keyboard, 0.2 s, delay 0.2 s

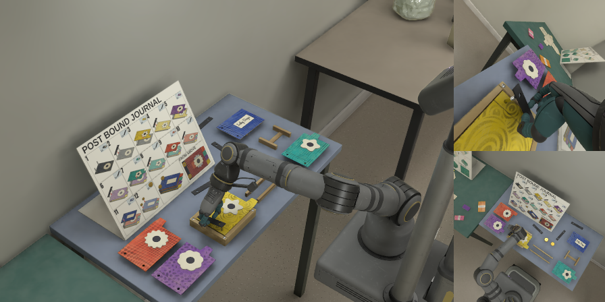R -4 1224 1144, -1 99 14, -67 9 -74, 6, tips 14 25 90, 15 51 92, 6 37 54. Base. Camera 1264, 2 64 76, 100 -4 0

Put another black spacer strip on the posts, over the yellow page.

> d1 r3 w1 i1 q2 j3 x6
